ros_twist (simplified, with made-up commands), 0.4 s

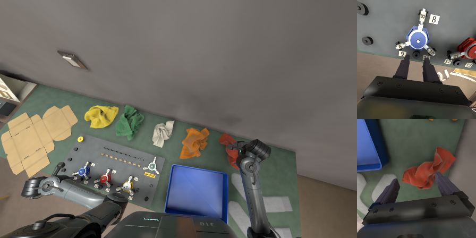R 299 -330 144, 0 0 -100, 100 0 0, 94. L 90 621 68, 0 0 -100, -21 -98 0, 36. Base. Camera 216 4 869, 36 2 -93, 7 -100 0

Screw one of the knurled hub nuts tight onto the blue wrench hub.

right_twist: {linear: {x: 0.000, y: 0.000, z: 0.000}, angular: {x: 0.00, y: 0.00, z: 0.00}}
right_gripper: {position: 0.094}
left_twist: {linear: {x: 0.000, y: 0.001, z: -0.049}, angular: {x: 0.00, y: 0.00, z: 0.00}}
left_gripper: {position: 0.036}
cmd_vel: {linear: {x: 0.000, y: 0.000}, angular: {z: 0.000}}
